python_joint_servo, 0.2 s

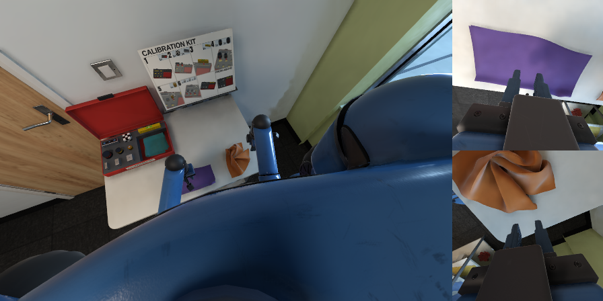R joints 16 -7 113 0 -106 -89, 375 -298 88, 0 0 -100, 96 -29 0, 28. L joints -26 -9 110 0 -101 25, 345 84 64, 0 0 -100, -2 -100 0, 28. Torso joints 762. Base. Head -22 66. Camera 85 -22 864, 38 -15 -91, -37 -93 0
right.servo_j([0.276, -0.128, 1.971, 0.005, -1.843, -1.548])
right.gripper.move(0.028)
left.servo_j([-0.458, -0.162, 1.928, 0.004, -1.770, 0.441])
left.gripper.move(0.028)
torso.move(0.762)
base.move(0.000, 0.000, 0.000)
head.move(-0.384, 1.152)

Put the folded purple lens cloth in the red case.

right.servo_j([0.276, -0.128, 1.971, 0.005, -1.843, -1.547])
left.servo_j([-0.461, -0.162, 1.903, 0.004, -1.744, 0.444])
left.gripper.move(0.060)
